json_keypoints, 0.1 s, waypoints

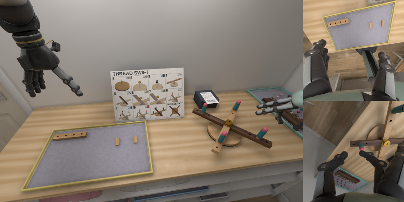R 527 -460 233, 0 1 -100, 51 86 1, 28, tips 0 -24 145, 23 102 129, 0 22 146, -23 103 129. L 470 366 355, 0 0 -100, 0 -100 0, 126, tips 0 76 145, 23 -74 147, 0 -74 147, -23 -74 147. Base. Camera 139 9 614, 77 9 -64, 11 -99 0
{"right": {"points": [527.3, -461.1, 352.5, 514.5, -480.8, 232.4, 539.2, -439.3, 232.7], "thumb": [0.0, -23.8, 144.7], "index": [23.0, 102.2, 129.5], "middle": [0.0, 22.2, 146.2], "ring": [-23.0, 102.8, 129.0]}, "left": {"points": [470.7, 365.6, 475.0, 470.4, 292.5, 355.0, 470.4, 438.6, 355.0], "thumb": [0.0, 75.7, 144.9], "index": [23.0, -74.1, 146.5], "middle": [0.0, -74.1, 146.5], "ring": [-23.0, -74.1, 146.5]}, "base": [0.0, 0.0, 0.000]}

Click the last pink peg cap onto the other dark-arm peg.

{"done": true}
